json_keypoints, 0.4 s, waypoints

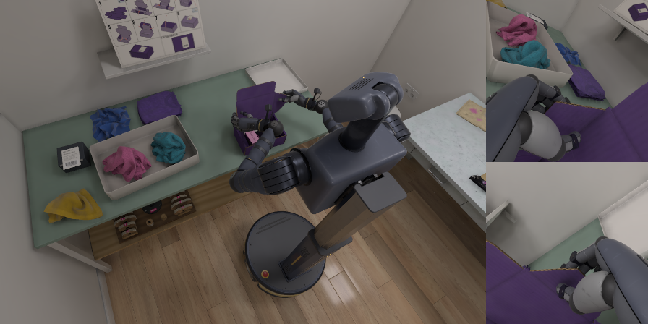R 607 -139 985, 26 94 -21, 96 -27 -4, 0, tips 16 43 123, 23 55 124, 4 56 124, -13 55 122, -27 56 109. L 586 113 989, 93 -1 -37, -2 -100 -1, 22, tips 15 -29 124, 21 -66 125, 4 -66 125, -12 -67 121, -27 -71 109. Base. Camera -228 527 2001, 46 -27 -85, -41 -91 6
{"right": {"points": [575.6, -251.7, 1010.6, 597.1, -135.9, 985.4, 616.4, -141.4, 984.6], "thumb": [16.3, 43.0, 122.5], "index": [23.2, 55.2, 124.2], "middle": [4.1, 55.5, 124.4], "ring": [-13.1, 54.7, 122.2], "little": [-26.9, 55.7, 109.1]}, "left": {"points": [474.8, 115.1, 1033.4, 585.9, 92.5, 989.1, 586.7, 134.4, 989.3], "thumb": [14.7, -28.9, 124.0], "index": [21.0, -65.8, 125.0], "middle": [3.7, -65.8, 125.1], "ring": [-12.3, -67.3, 121.1], "little": [-27.1, -71.3, 108.5]}, "base": [0.0, 0.0, 0.000]}

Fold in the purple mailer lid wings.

{"right": {"points": [575.8, -251.7, 1010.5, 597.4, -136.0, 985.1, 616.6, -141.5, 984.4], "thumb": [16.3, 64.7, 112.3], "index": [19.9, 39.8, 117.0], "middle": [4.6, 52.0, 123.2], "ring": [-12.0, 50.4, 120.1], "little": [-26.6, 54.3, 108.7]}, "left": {"points": [469.8, 165.0, 1033.3, 568.5, 106.1, 991.5, 583.1, 150.5, 989.7], "thumb": [14.7, -25.9, 124.0], "index": [21.2, -67.0, 125.0], "middle": [3.7, -67.8, 125.1], "ring": [-12.7, -68.9, 121.3], "little": [-26.8, -70.7, 108.4]}}
